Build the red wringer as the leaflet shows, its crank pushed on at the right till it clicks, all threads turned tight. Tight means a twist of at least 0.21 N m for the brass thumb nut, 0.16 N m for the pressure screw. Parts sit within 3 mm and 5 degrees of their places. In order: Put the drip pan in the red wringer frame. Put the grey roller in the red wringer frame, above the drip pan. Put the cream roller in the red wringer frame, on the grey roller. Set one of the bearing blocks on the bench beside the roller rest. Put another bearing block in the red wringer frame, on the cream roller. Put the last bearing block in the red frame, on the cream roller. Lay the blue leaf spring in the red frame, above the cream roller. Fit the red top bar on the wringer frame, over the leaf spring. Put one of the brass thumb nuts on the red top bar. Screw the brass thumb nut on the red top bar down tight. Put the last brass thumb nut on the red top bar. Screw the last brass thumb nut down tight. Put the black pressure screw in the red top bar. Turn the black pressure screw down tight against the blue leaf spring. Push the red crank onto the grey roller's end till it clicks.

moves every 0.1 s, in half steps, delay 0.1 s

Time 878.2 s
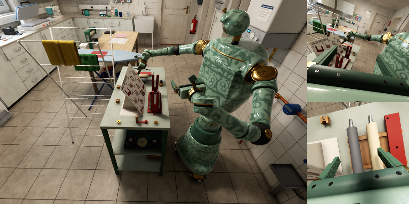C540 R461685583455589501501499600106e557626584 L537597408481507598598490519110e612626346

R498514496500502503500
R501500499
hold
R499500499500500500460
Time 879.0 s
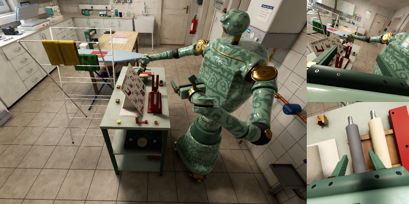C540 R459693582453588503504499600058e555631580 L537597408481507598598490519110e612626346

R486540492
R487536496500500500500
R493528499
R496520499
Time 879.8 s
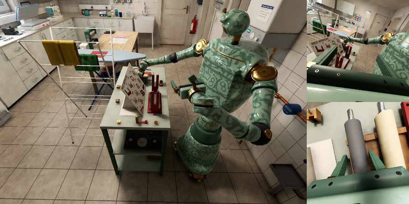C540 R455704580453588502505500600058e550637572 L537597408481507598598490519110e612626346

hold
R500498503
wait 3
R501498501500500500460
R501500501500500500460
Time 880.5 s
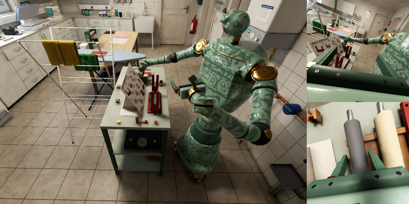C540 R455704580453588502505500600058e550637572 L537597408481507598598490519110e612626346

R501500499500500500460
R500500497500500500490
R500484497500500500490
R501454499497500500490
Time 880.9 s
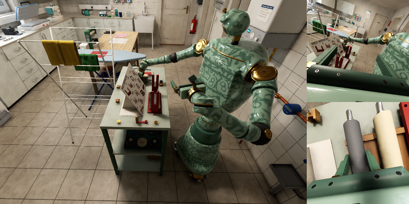C540 R455704581453588503505499600044e550637572 L537597408481507598598490519110e612626346

R500418500e512468534
R504388501e511456541
R504378501
R504378501
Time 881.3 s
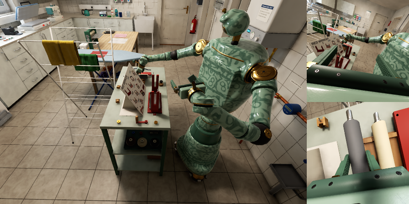C540 R455690580454589502505500600044e552631578 L537597408481507598598490519110e612626346

R503380500
R503378500
R504378496501498501500
R507378490501494501500
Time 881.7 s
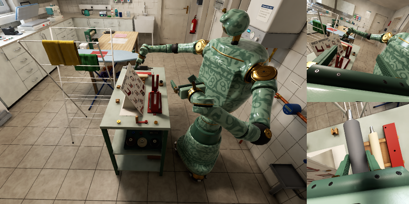C540 R456666580454589502504500600044e554618585 L537597408481507598598490519110e612626346

R509382479503488500500
R512386464504478498500
R517398444506466497500
R524414423507452498500
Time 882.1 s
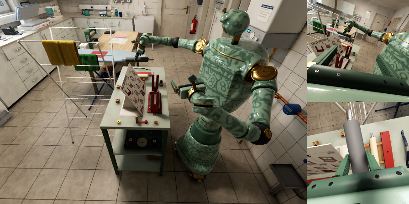C540 R458644576455589500495498600044e553607588 L537597408481507598598490519110e612626346

R529436406508440500500
R532458395509434503500
R536474390509432505500
R540484389507432507500
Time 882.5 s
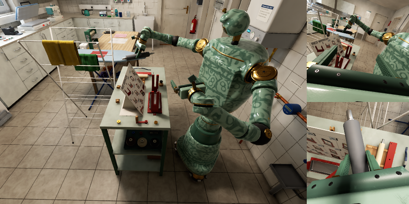C540 R463631557458590487456492589044e551604587 L537597408481507598598490519110e612626346

R546492391506434508500e488516489
R550498393506436511500
R553506396505440513500
R557510397502444513500
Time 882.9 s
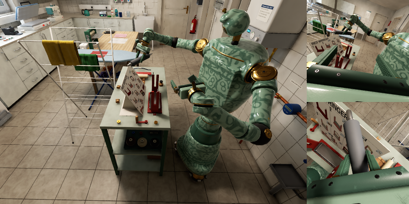C540 R471631534463589473420484558044e549607585 L537597408481507598598490519110e612626346

R560514400500450514500
R562516404500454514500
R563518405500460514500
R563522408500464514500
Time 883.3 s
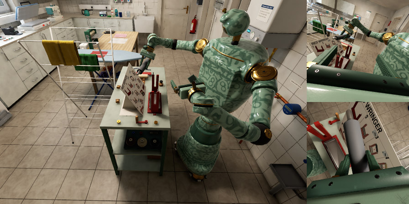C540 R483636513467586461406475525044e548611583 L537597408481507598598490519110e612626346

R555530420499470513500
R543538441499478510500e498538484
R529532464500488506500
R514512486
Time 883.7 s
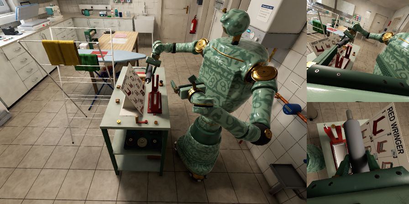C540 R493644496469584455406467504044e547619580 L537597408481507598598490519110e612626346

hold
hold
hold
R511504500
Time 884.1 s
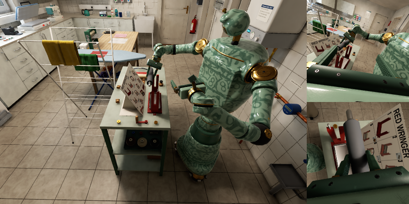C540 R495646494469583454406466502044e547621579 L537597408481507598598490519110e612626346

R523514499500498500500
R537524496
R544528498
R541526498
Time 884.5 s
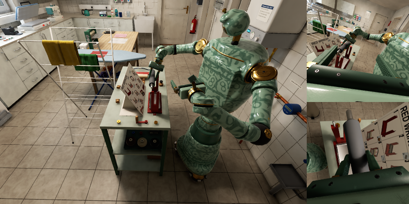C540 R500651493469583454406466502044e549621581 L537597408481507598598490519110e612626346

R531518499500498500500
R518516498
R510518501
R506520500
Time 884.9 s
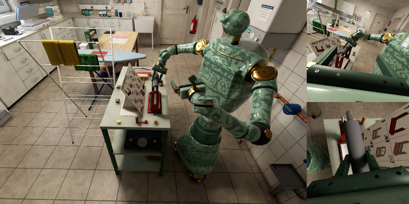C540 R505656493470583453406467501044e552622583 L537597408481507598598490519110e612626346

R504522501
R501516501
R501510501
hold
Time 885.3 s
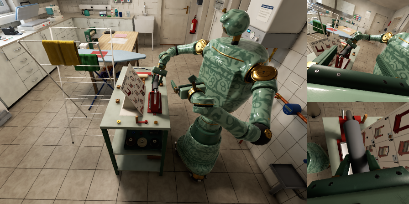C540 R505661493470583453406466502044e553623583 L537597408481507598598490519110e612626346

hold
hold
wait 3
R504494498
hold
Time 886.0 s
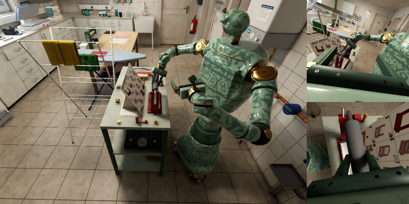C540 R505661493470583454406467502044e553624583 L537597408481507598598490519110e612626346

hold
hold
R504506501
R504522501
R506546500
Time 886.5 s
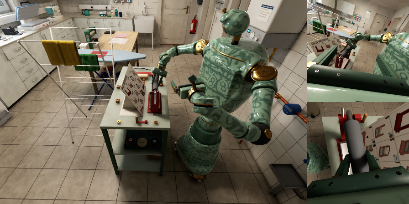C540 R505663493469583453406466502044e554624583 L537597408481507598598490519110e612626346

R506566500
R506578500
R506584500
R507572501e520538488
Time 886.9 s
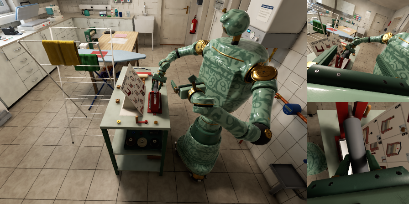C540 R505677493469583453406466503045e557630582 L537597408481507598598490519110e612626346

R507562501e518534490
R509542503e511518494
R508532500e507512496
hold
